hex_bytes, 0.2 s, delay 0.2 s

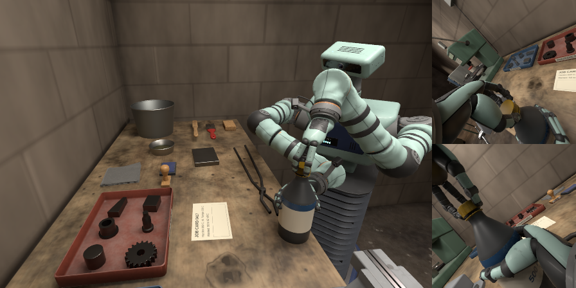R 198 361 452, -23 8 -97, -97 -1 23, 71, tips 20 1 105, 22 86 103, 7 83 106. L 199 258 461, -11 99 -6, 46 11 88, 25, tips 21 -20 104, 28 -56 104, 4 -60 105. Camera 455, 0 40 92, 100 1 0

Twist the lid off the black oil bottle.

8008037FE7FF8008004E08008008008008008008008008008038018008008008016FA7978B27FF7D178080180977A800
